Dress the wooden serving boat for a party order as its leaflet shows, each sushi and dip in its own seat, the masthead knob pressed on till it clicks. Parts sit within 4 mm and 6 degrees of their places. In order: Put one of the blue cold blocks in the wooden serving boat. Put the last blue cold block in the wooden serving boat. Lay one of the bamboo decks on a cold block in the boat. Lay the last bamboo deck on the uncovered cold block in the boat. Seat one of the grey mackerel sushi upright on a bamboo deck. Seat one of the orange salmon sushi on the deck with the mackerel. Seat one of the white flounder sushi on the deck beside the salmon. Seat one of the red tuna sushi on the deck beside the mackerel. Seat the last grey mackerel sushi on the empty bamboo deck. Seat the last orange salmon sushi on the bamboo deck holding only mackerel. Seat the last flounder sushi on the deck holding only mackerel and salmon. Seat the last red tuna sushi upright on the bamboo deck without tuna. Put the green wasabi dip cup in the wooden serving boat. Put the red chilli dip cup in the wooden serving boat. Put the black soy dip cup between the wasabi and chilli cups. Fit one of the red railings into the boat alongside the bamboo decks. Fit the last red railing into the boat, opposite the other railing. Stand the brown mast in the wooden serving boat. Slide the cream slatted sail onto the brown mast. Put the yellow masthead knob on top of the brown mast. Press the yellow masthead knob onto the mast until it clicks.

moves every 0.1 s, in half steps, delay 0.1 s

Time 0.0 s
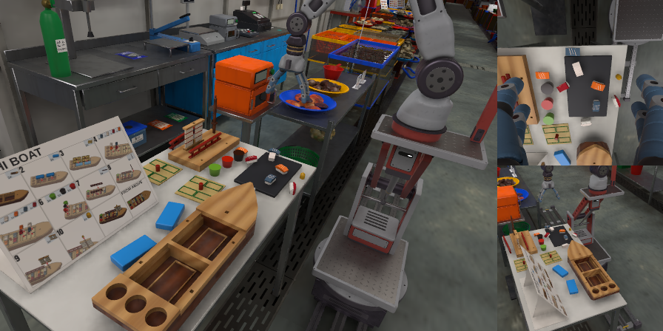C531 R547599551500600500587501451126t518426647i518574647m482574647r482426647e608467528

hold
B503500500
B510500500
B521500500
B532500500
B541500500
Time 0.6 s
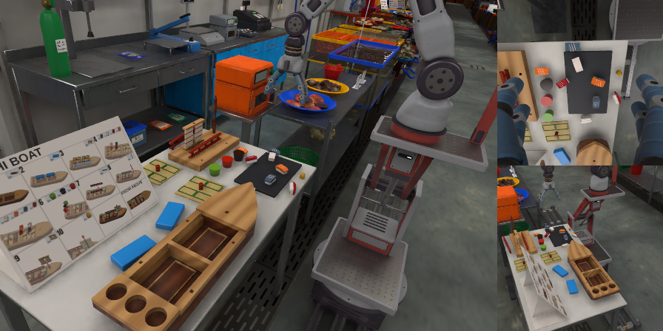C531 R545599546499600500587500451126t518426647i518574647m482574647r482426647e606467524

B549500501
B556500501
B562500500
B566500500
B568500500
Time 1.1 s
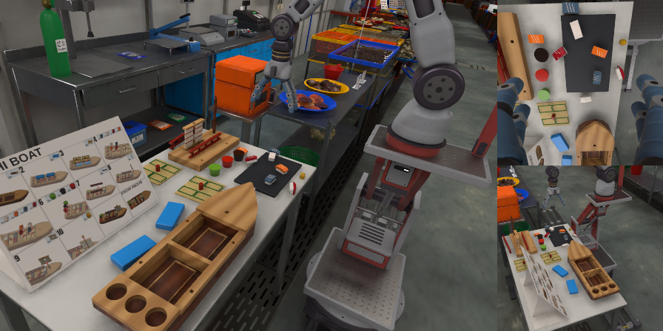C531 R530599521499600500587501451126t518426647i518574647m482574647r482426647e593467500

B568499501
B567499501
B565500500
B561500500
B555500500
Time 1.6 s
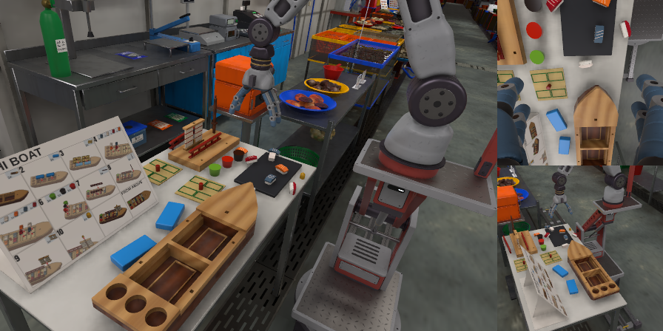C531 R513599489500600500587501451126t518426647i518574647m482574647r482426647e575467469

B548500501
B540500500
B531500500
B520499500
B510500500
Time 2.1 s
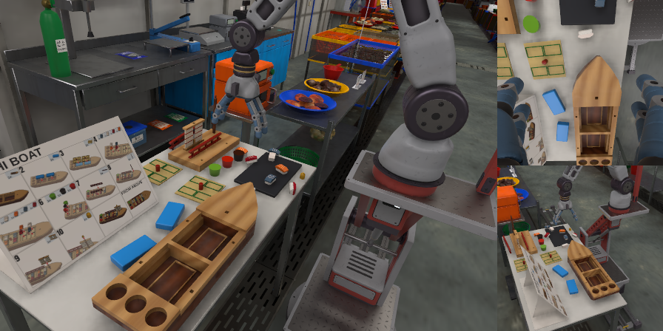C531 R502599470500600500587501451126t518426647i518574647m482574647r482426647e563467448

hold
hold
hold
hold
hold
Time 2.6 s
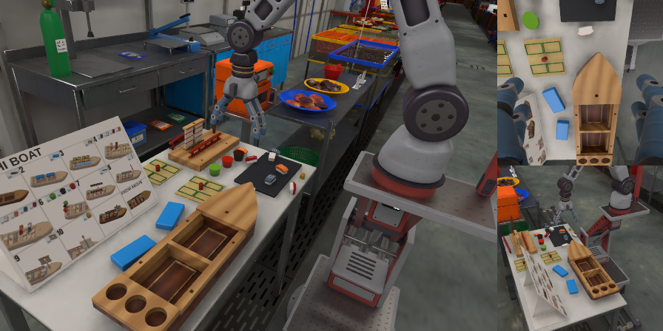C531 R501599469500600500587500451126t518426647i518574647m482574647r482426647e562467446

R495502497500510500500t500502500i500498500m500498500r500502500
R487504495500522500500t500506500i500494500m500494500r500506500
R477508488500538500500t500509500i500491500m500491500r500509500
R470510484500554500500t500510500i500490500m500490500r500510500
R466514479500562500500t500509500i500490500m500490500r500510500
R463512480500564500500t500507500i500490500m500490500r500510500
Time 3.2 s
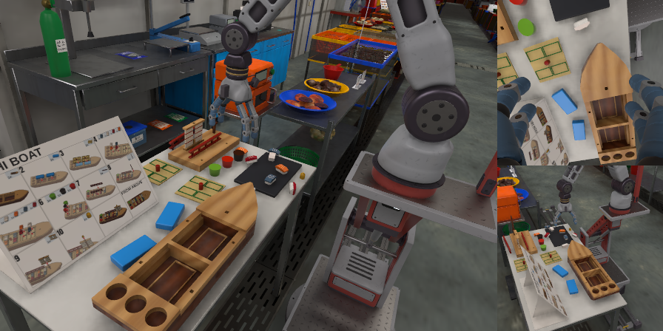C531 R497600466500600500571500430112t518436647i518564647m482564647r482436647e558469445

R463512480500564500500t500505500i500490500m500490500r500510500
R463512480500564500500t500505500i500489500m500489500r500511500
R465512481500564500500t500506500i500489500m500489500r500511500
R463514480500564500500t500508500i500496500m500496500r500504500
R462512482499564502500t500508500i500496500m500496500r500504500
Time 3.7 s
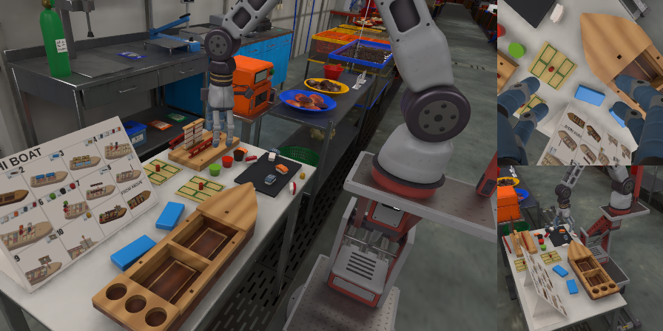C531 R487604461500600500520500402085t518446647i518548647m482548647r482452647e551473443

R463514480500564500500t500508500i500497500m500497500r500503500
R465512481500566500500t500504500i500486499m500486499r500514499
R463512480500564500500t500497500i500499500m500499500r500501500
R465512481500564500500t500499500i500502500m500502500r500498500
R464514483500564500500t500503500i500499500m500499500r500501500
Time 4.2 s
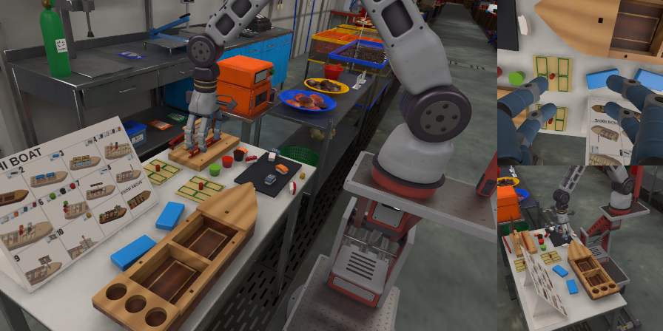C531 R478607456500600500466500406067t518456647i518538647m482538647r482462647e544479441

R463512480499564502500t500504500i500502500m500502500r500498500
R463512480499564502500
R465512481500566500500
R462512482500566500500
R463512480502564501500
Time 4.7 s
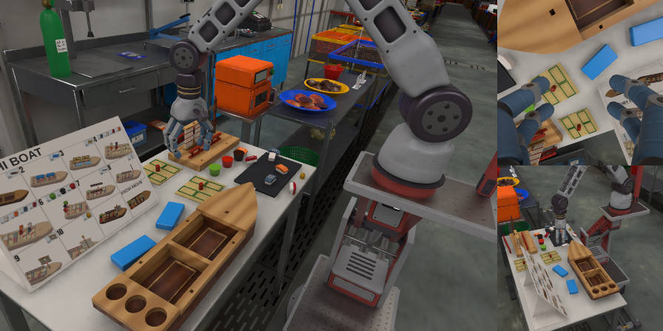C531 R468610450500600500416500446069t518457647i518542647m482542647r482458647e537485439

R463512480502564501500
R465512481500562500500
R466512482500560500500
R473510486500546500500
R482506491500530500500
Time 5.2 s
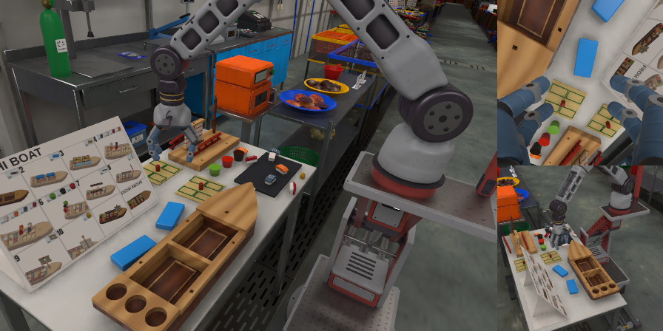C531 R458614445500600500400500502070t518457647i518543647m482543647r482457647e531491436

R493502496499514502500
hold
R500500500500500500500
hold
hold
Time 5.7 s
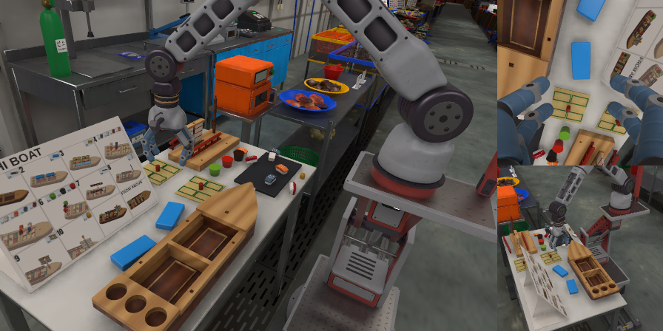C531 R456614444500600500401500515070t518457647i518543647m482543647r482457647e529493435

hold
R499506497e499504495
R497518493e494514487
R495534492e490526482
R498544496e487534483
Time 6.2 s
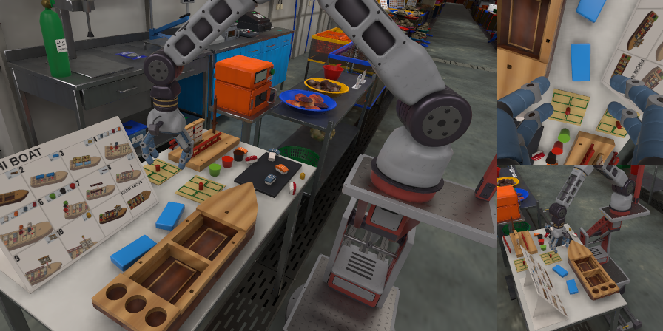C531 R455617443500600500401500515070t518457647i518543647m482543647r482457647e529494434

R498552499e486538485
R500548500e489536484
R500544500e490536485
R500542500e492534486
R502540501e494532487
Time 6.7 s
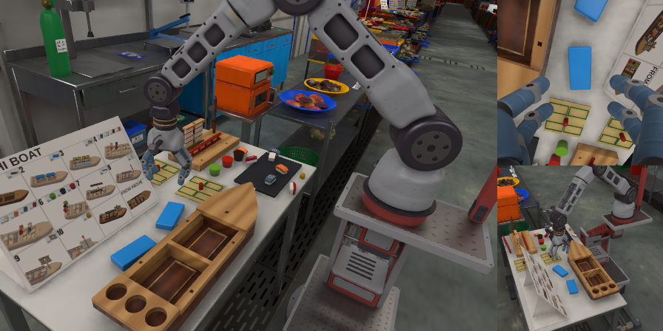C531 R455630442500600500401500515070t518457647i518543647m482543647r482457647e525504430

R501538503e496532488
R500538500e496534488
R502542501e495536490
R502540504e496536491
R502542504e495538490
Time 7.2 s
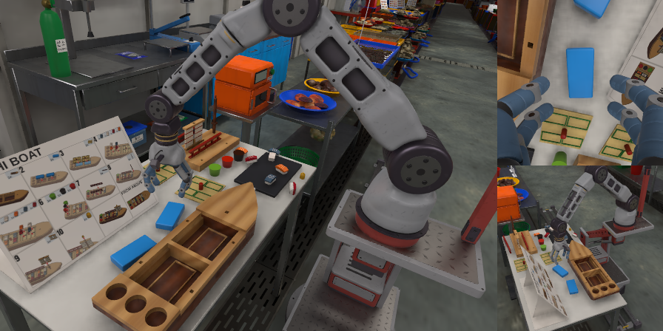C531 R455641442500600500401500515070t518457647i518543647m482543647r482457647e523513426

R501540503e496538491
R502536504e498536492
R502526504e502528492
R502514504e502516497
hold
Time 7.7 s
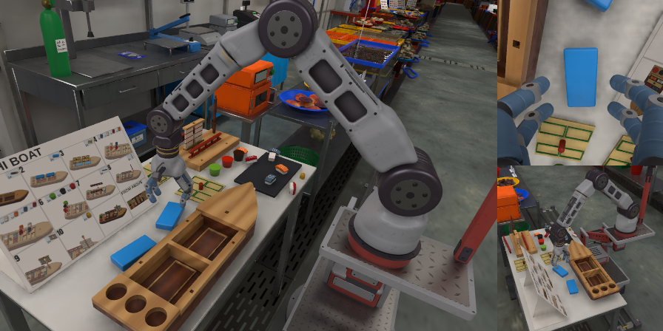C531 R456650443500600500401500515070t518457647i518543647m482543647r482457647e523523424

hold
hold
hold
R500512500
R499524502
R497540501502500501500
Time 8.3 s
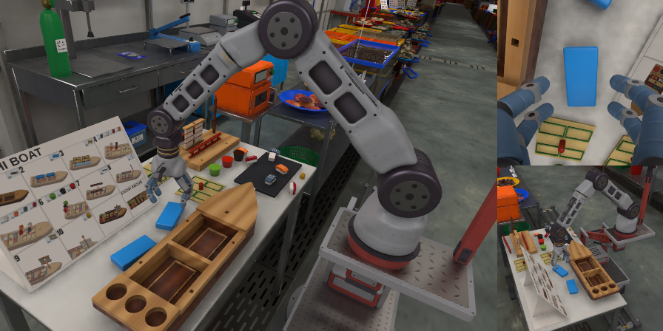C531 R456651444500600500401500515070t518457647i518543647m482543647r482457647e522524424

R496550502
R497550501
R499540502t500501500i500499500m500499500r500501500
R500530500t500505500i500495500m500495500r500505500
R500524500t500508500i500492500m500492500r500508500
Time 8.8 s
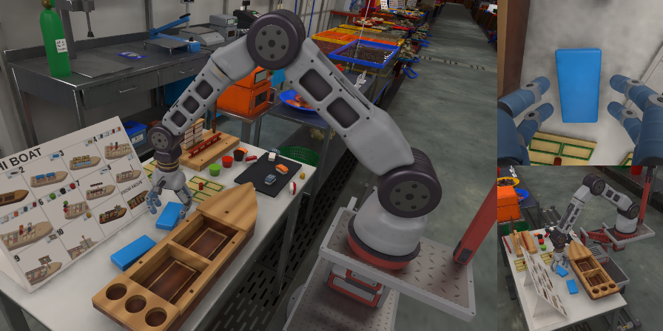C531 R455662444500600501401500515069t518457647i518543647m482543647r482457647e517530426

R500514500t500510500i500489500m500489500r500511500
Rt500503499i500495499m500495499r500505499
Rt500510498i500486497m500486497r500514497
Rt500516496i500478494m500478494r500522494
R500498500t500518495i500474493m500475493r500526493
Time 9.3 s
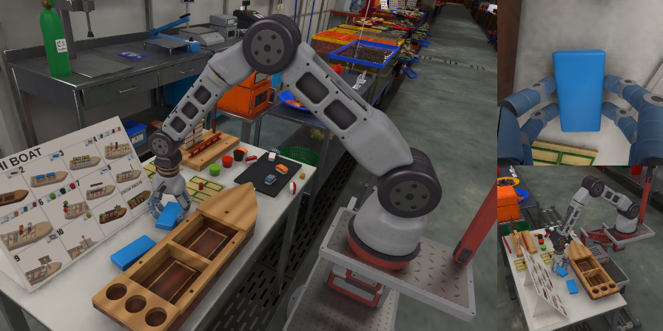C531 R455665444500600501401500515051t518467646i518533646m482533646r482467646e516532426

R500484500i500475493
R501464498500502500500
R507436492m500475493
R515416483500504500500
R529412466500510500500
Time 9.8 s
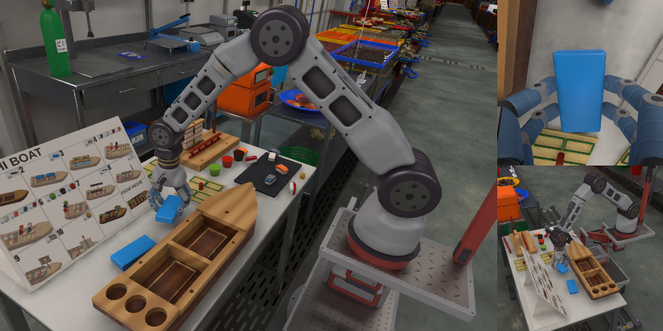C531 R456658444500600501401500516049t518468646i518533646m482533646r482467646e519527425

R546428451501516498500
R562456435499520497500
R569478427498524499500
R572490422500524500500
R571496424500524500500
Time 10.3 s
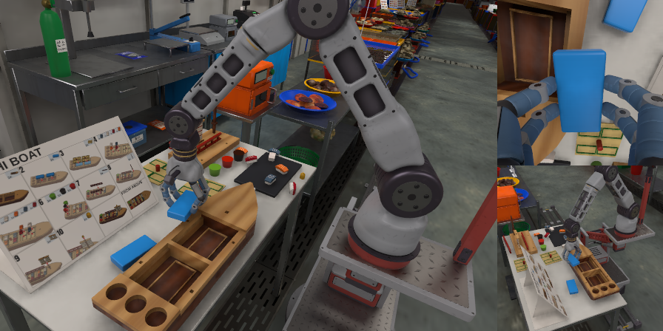C531 R469643430500600501405500531049t518468646i518533646m482533646r482468646e533512416

R567502428498522499500
R558508439498518499500
R537518462498512499500
R516526484
R505520496
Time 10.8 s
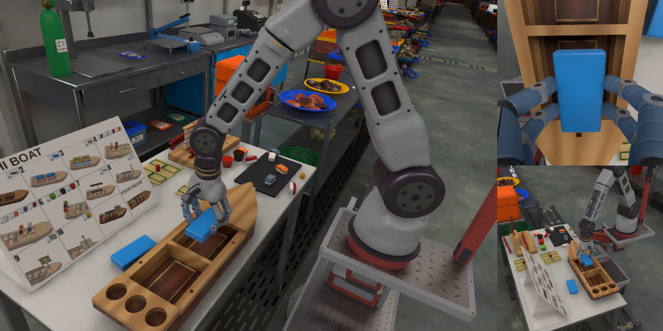C531 R485645413500600500412500548049t518468646i518533646m482533646r482468646e541505407

hold
hold
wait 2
R498510499
R499520497500502500500
R499528497
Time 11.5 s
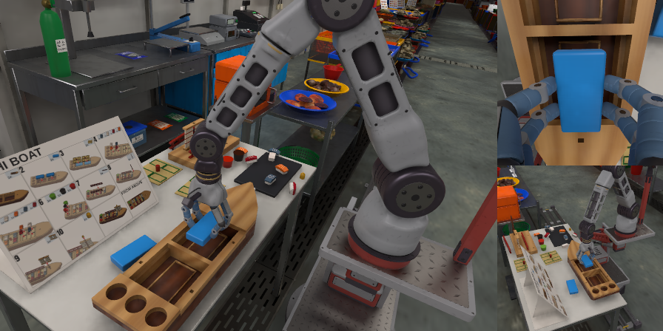C531 R486647413500600500412500548049t518468646i518533646m482533646r482468646e539507408

R500528500
R500528500
R502524501
R500528500
R500532500t500512497i500481495m500481495r500519495
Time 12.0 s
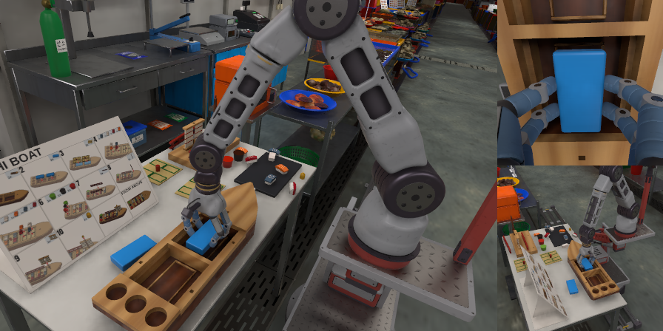C531 R486654412500600500413500549049t518468646i518533646m482533646r482468646e533511408

R500528500t500504499i500493499m500493499r500507499
R500516500t500499500i500501500m500501500r500499500
R500508500
hold
Rt500499500i500501500m500501500r500499500
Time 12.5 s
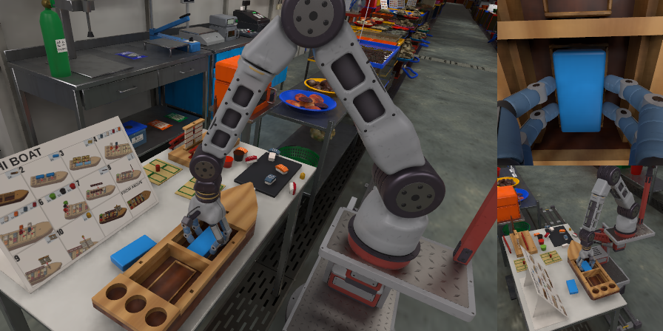C531 R486661412500600500413500549053t518466646i518535646m482534646r482465646e529514408

Rt500497500i500503500m500503500r500498500
Rt500495500i500505500m500505500r500495500
Ri500503500m500504500r500496500
R500498500t500498500m500502500
R500484500
R496464500
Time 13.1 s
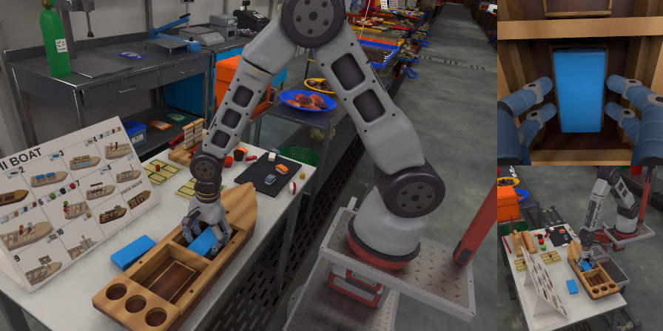C531 R486661412500600500413500548062t518461646i518539646m482539646r482461646e529514408

R480440498
R461426495500502500500t500498500i500502500m500502500r500498500
R433442495500506500500t500495500i500506500m500505500r500495500
R409468492501508498500t500492500i500509500m500509500r500492500
R394490490501510498500t500490500i500511500m500511500r500490500
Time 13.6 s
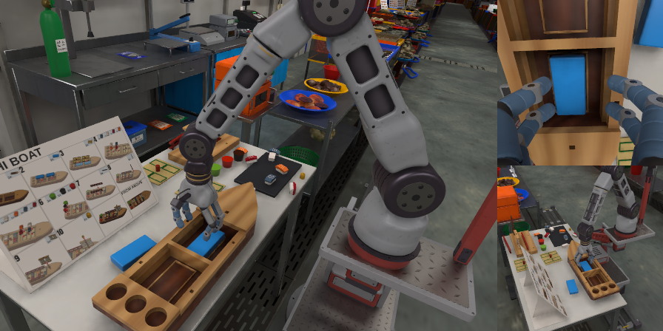C531 R477646412500600500414500550066t518459646i518541646m482541646r482459646e536509407

R392498489500510500500t500491500i500509500m500509500r500491500
R391502491499510502500t500495500
R394504490499508502500
R400508491502508501500
R412514491502508501500
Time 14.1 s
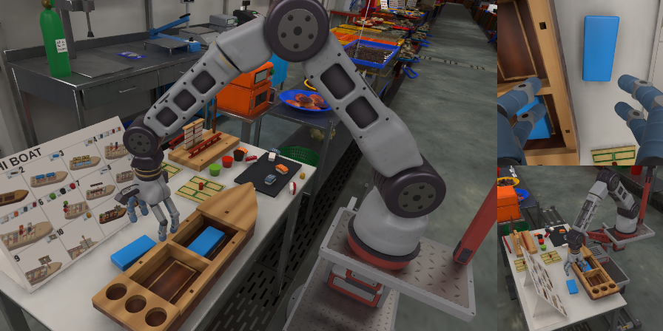C531 R449645408501600500418501557088t518448646i518552646m482552646r482448646e521522405

R443522494
R475528499499502502500
R493520500
hold
hold
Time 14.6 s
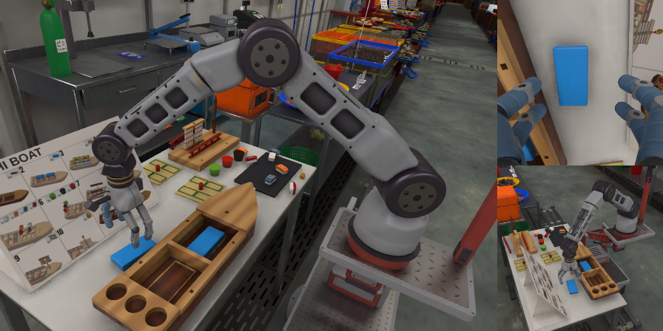C531 R436650407501600500421500561089t518448646i518552646m482552646r482448646e512532404

hold
hold
Ri500499500
Rt500497500i500503500m500503500r500497500
hold
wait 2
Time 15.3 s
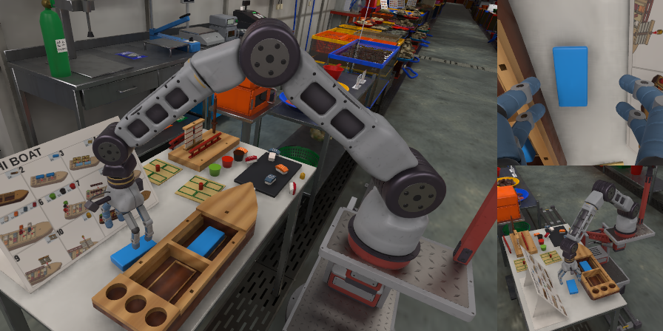C531 R436650407500600500420500561093t518446646i518554646m482554646r482446646e513532404

hold
R500502500
R499510502
R499522502
R499538502502500501500
R499548502
R499546502
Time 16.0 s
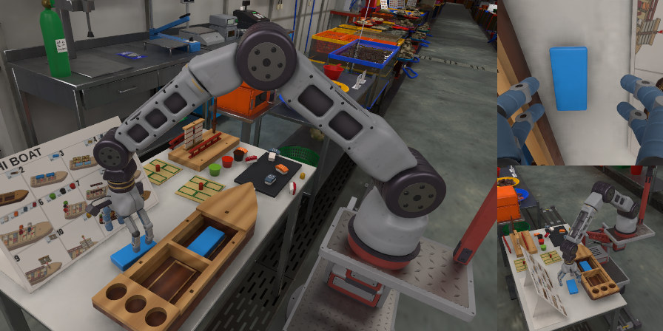C531 R436655407500600501421500561094t518445646i518555646m482555646r482445646e511534405

R499538502
R500530500
R500524500
hold
hold
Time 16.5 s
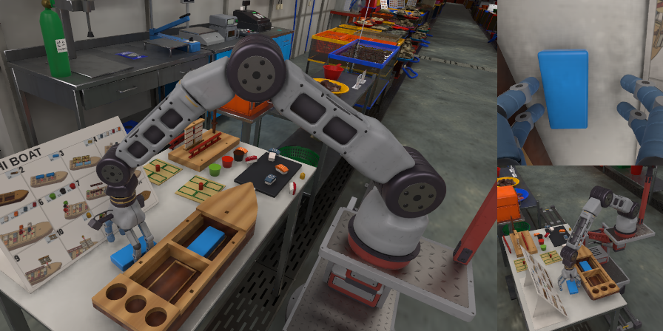C531 R436665407500600501421499561094t518445646i518555646m482555646r482445646e507540405

hold
R500500500501500498500t500506500i500496500m500496500r500504500
Rt500509500i500493500m500492500r500507500
Rt500512500i500490500m500490500r500510500
Rt500497500i500489500m500489500r500511500
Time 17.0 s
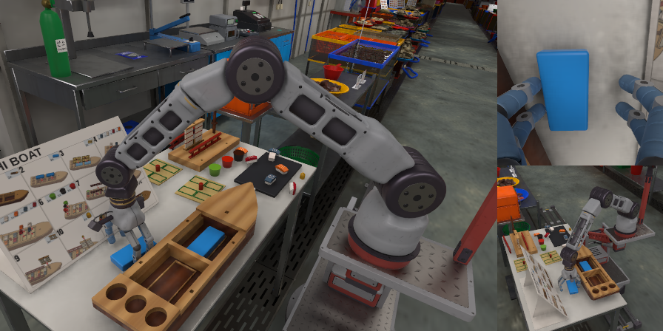C531 R436665407501600501420500561086t518450646i518552646m482551646r482449646e507540404

Ri500488500m500489500r500512500
Ri500488500m500488500r500512500
Ri500489500m500489500r500511500
Rt500511500i500491499m500491499r500509499
Rt500520499i500483496m500483496r500517496
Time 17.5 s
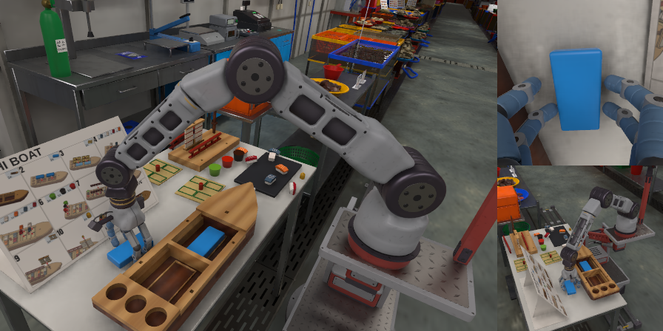C531 R436665408501600501420500561072t518447646i518535646m482534646r482465647e507540404

Rt500524497i500477493m500476493r500525493
Rt500515498i500480494m500478494
R500500500
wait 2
R500484500
R500464500
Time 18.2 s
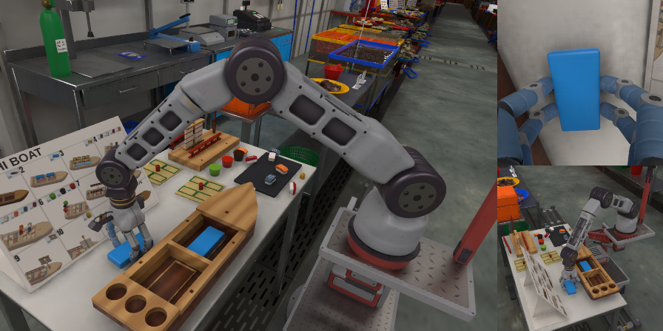C531 R436665408501600501420500561050t518463646i518529645m482531646r482465646e507541405

R503436499
R508418495
R516424484500498500500
R527446474500496500500
R546460458500492500500
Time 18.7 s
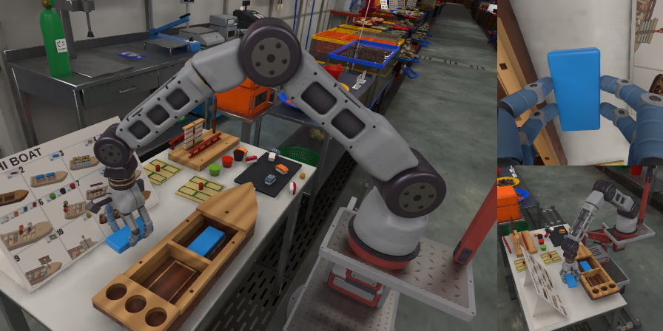C531 R438649406500600501420499560050t518463646i518529645m482531646r482465646e514530404

R562462444498490499500
R574470435498490499500
R578478432498490499500
R576490431498490499500
R571500436498490499500
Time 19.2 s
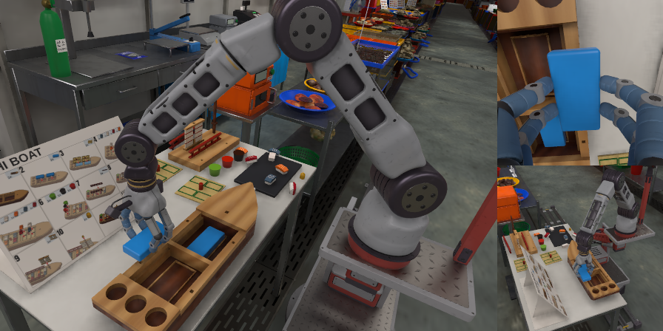C531 R452641394500600501416499554050t518463646i518529645m482531646r482465646e526517396

R555508451500492500500
R536514470
R517524487498498499500
R506528494
R501520498
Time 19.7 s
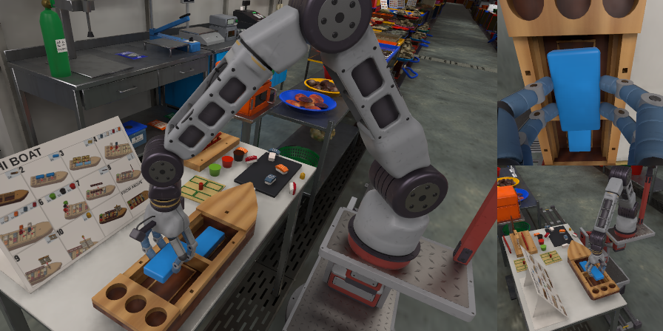C531 R467644381500600500412499548050t518463646i518529645m482531646r482465646e532512391

hold
hold
hold
R500506500501502498500
R500510500502506497500
R500514500502508497500
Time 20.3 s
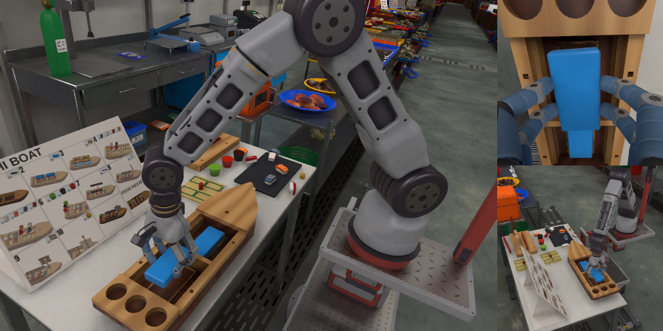C531 R467647380500600500413500549050t518463646i518529645m482531646r482465646e530514391

R500514500501506498500
R500520500501504498500
R500526500
R500526500
R500524500
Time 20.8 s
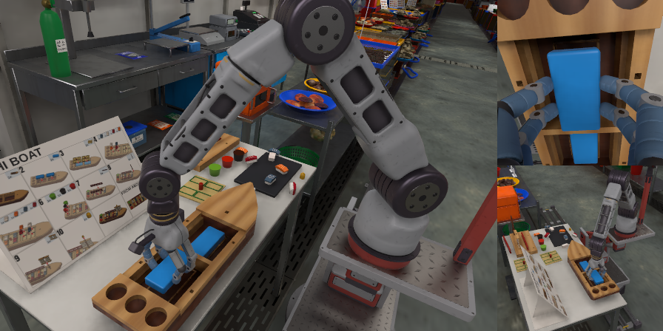C531 R467652380503600501415502553050t518463646i518529645m482531646r482465646e526517390

R500528500
R500532500t500507499i500486497m500484496r500519496
R500526500t500502500i500495499m500494499r500507499
R500518500t500499500i500501500m500501500r500499500
R499508502
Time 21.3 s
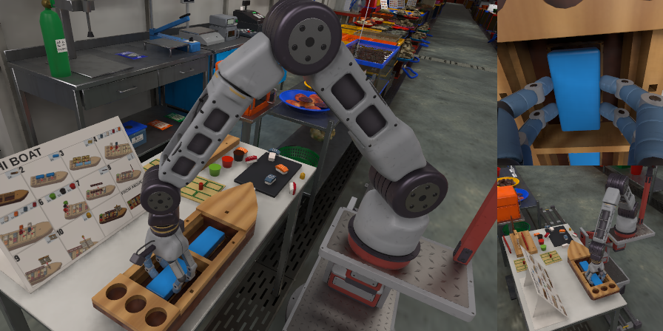C531 R467659380503600501415502553051t518463646i518529645m482531646r482465646e522522389

Ri500501500m500501500
Rt500499500m500501500r500499500
Rt500498500i500502500m500502500r500498500
Rt500497500i500502500m500502500
Rt500499500
R500494500t500501500i500505500m500504500
R500480500i500506501m500504501
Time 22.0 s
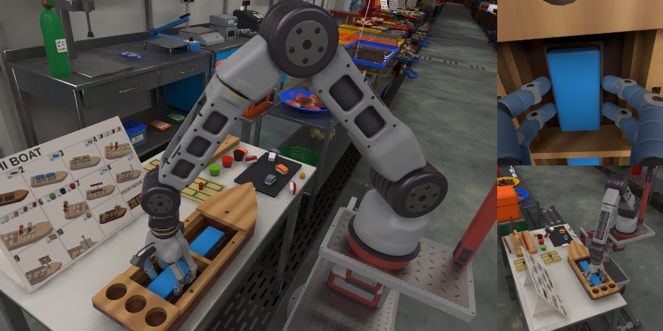C531 R467660381503600501415501553058t518459646i518533645m482534646r482461646e522522389

R500458500t500502500m500504501
R500434500i500503501
R500420500
R500416500
R500428500
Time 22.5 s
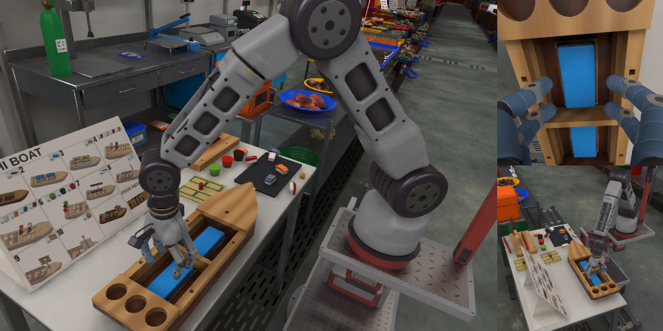C531 R467645381502600501415501553062t518461646i518539647m482539647r482461646e529515390

R500448500
R500472500
R500488500
hold
hold
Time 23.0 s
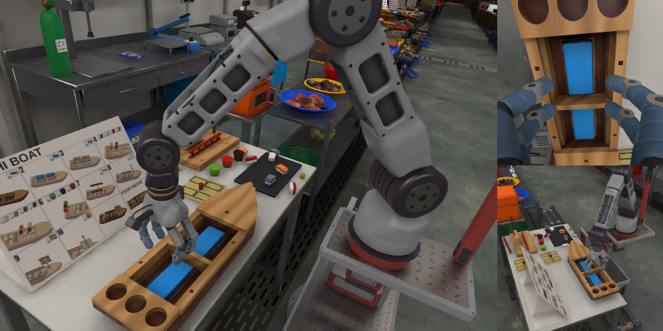C531 R467635381502600501415501553062t518461646i518539647m482539647r482461646e535510391

R500502500
R499512497e498510496
R498528496e497524493
R498540496e496534491
R500536500e500534493
R502526504e502524497
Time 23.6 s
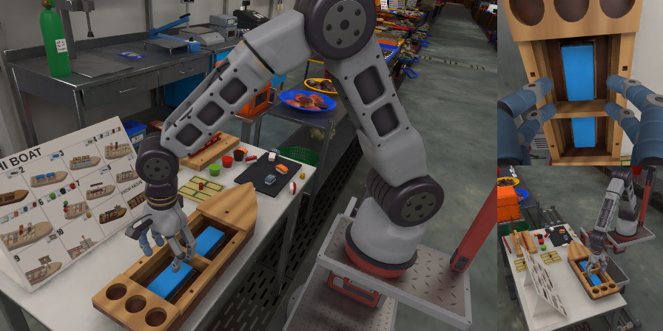C531 R467642380502600501415501553062t518461646i518539647m482539647r482461646e534514390

hold
hold
hold
R500502500
hold
B499500498
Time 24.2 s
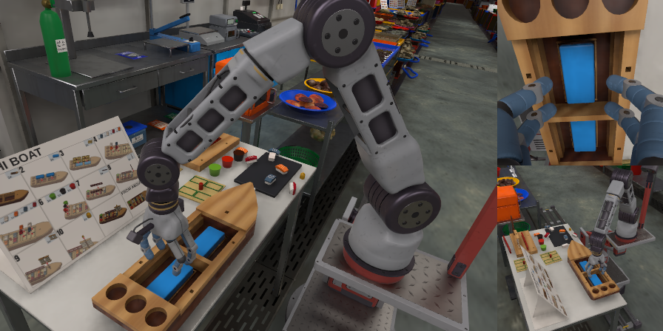C531 R467644381502600501415501553062t518461646i518539647m482539647r482461646e535517389

B499500488
B500500471
B501500454
B500500442
B500500436
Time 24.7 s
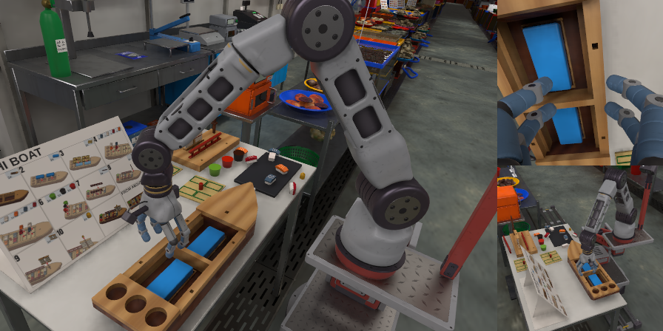C531 R462644393503600501419501559062t518461646i518539647m482539647r482461646e530517397

B500500435
B500500441
B500500452
B500500467
B500500485
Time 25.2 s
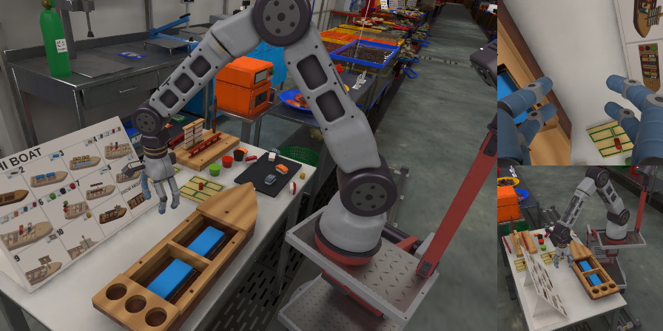C531 R451644434503600500435502576062t518461646i518539647m482539647r482461646e518517421

hold
hold
hold
hold
R502500515t500501500i500499500m500499500r500501500
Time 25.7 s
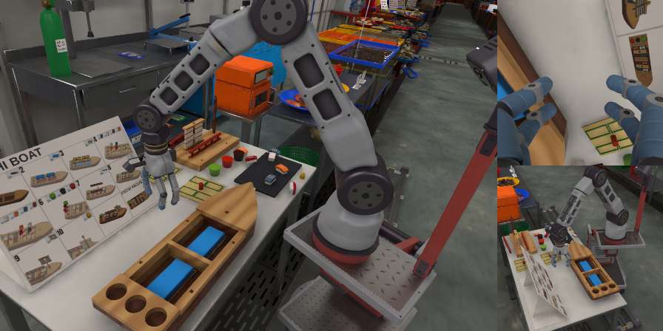C531 R451644437503600500436501577062t518461646i518539647m482539647r482461646e518517424

R507500535t500505500i500495500m500495500r500505500
R510500564t500508500i500492500m500492500r500508500
R513500587t500510500i500489500m500489500r500511500
R511500602499500502500t500511500i500489500m500489500r500511500
R504500605t500502500i500496499m500496499r500504499
